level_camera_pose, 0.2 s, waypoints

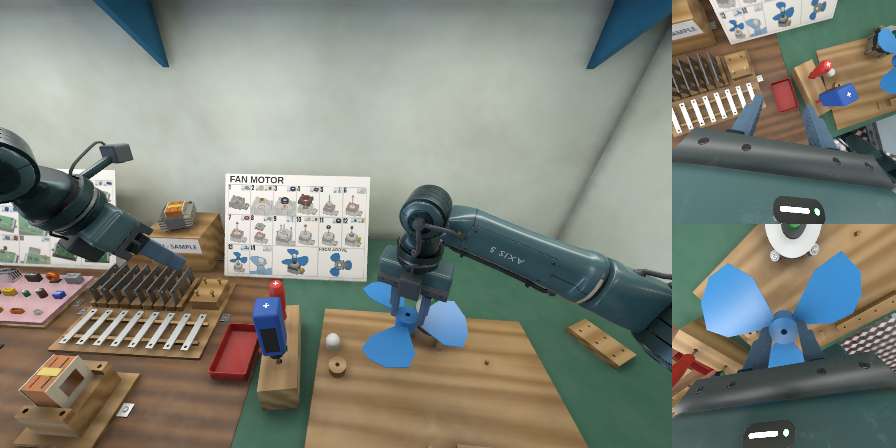R 129 407 340, 1 100 -1, 89 -2 -45, 36. L -267 274 341, 28 86 43, 84 0 -55, 56. Base. Camera 586, 0 54 84, 100 0 0
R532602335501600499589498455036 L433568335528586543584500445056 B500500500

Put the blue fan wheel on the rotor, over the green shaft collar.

R533596343501600499595499470031 L433569335528586543584500446056 B499500500
